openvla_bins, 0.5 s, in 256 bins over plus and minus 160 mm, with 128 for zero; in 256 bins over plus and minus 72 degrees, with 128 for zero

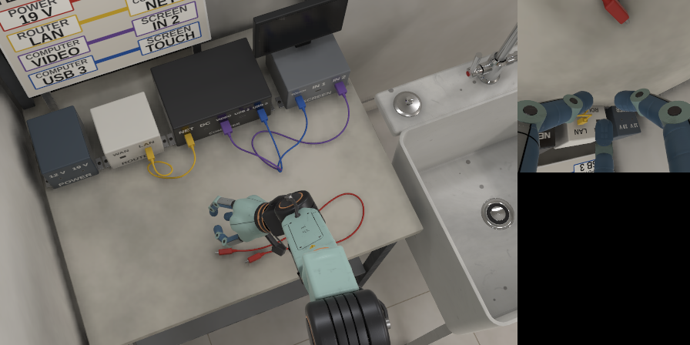R -79 99 1412, -62 7 78, -76 22 -62, 24, tips 0 -20 147, 18 10 146, -17 10 146. Base. Camera 1454, 1 -36 -93

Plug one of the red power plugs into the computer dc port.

157 153 140 47 125 187 44 128 128 128 128 128 128 128 128 128 128 128 128
